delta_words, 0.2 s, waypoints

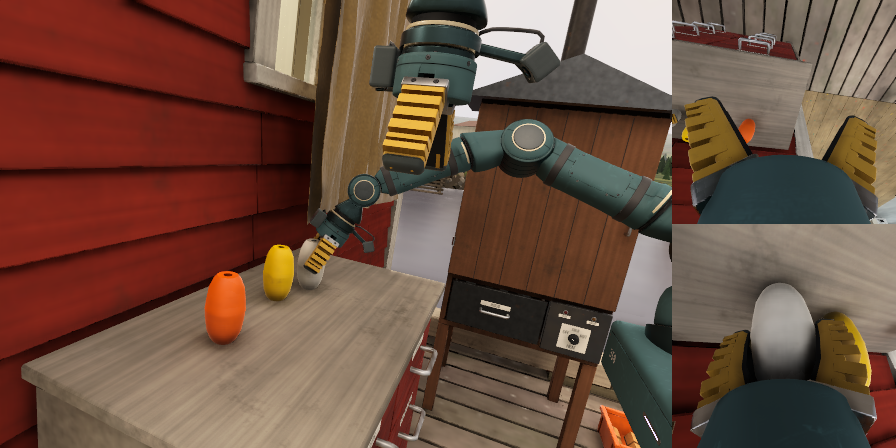R -21 273 857, -49 87 -6, 12 -1 -99, 56. L 81 19 380, 0 100 0, -39 0 -92, 87. Camera 335, 3 21 98, 99 -13 0

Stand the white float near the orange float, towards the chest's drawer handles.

R right 4 up 18 near 8 tipaway 0 close 11 L right 0 open 1
